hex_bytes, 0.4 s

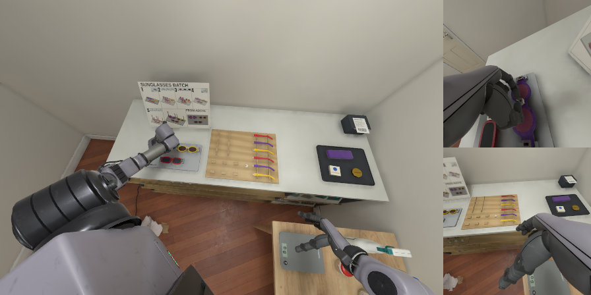R 268 583 -41, -57 82 -3, 44 34 83, 96, tips 15 -12 123, 26 105 124, 5 106 125, -16 106 122, -40 102 103. L -390 870 413, 4 99 11, 97 -6 21, 3, tips 15 -32 109, 22 -56 110, 5 -45 64, -12 -43 57, -28 -40 51. Base. Head 46 65. Camera 1727, 0 91 42, 100 0 0

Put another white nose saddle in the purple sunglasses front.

8008008008008008000008008008008008008008008008008008008008008008007FB7FC8407EC817800FEF800800800800800800800800800800800800800800800800800800800800
